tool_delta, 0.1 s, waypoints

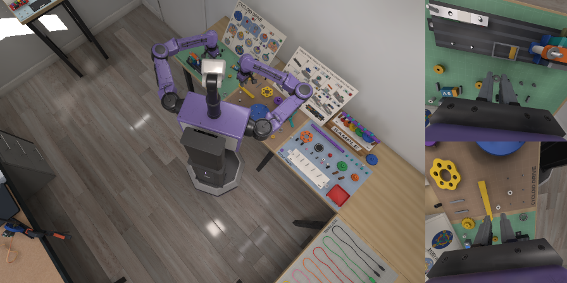R 151 1251 795, 0 100 0, -74 0 -68, 21. L -47 1307 1022, 0 100 1, -67 -1 74, 18. Base. Camera 1374, -3 95 31, 100 4 0

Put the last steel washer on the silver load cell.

R500500500501500501500 L540448483501501501491 B500500501
